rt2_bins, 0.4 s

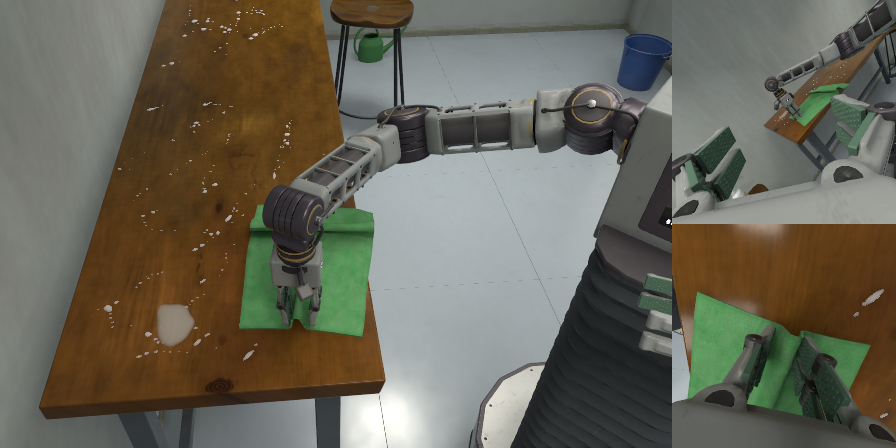R 583 -508 25, -1 0 -100, 58 -81 0, 34. L 417 -32 243, 25 -97 -7, -91 -21 -36, 112. Camera 1063 -24 854, -57 -47 -68, -64 77 0

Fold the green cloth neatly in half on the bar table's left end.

0 128 128 129 128 128 128 77 128 128 128 128 128 128 0
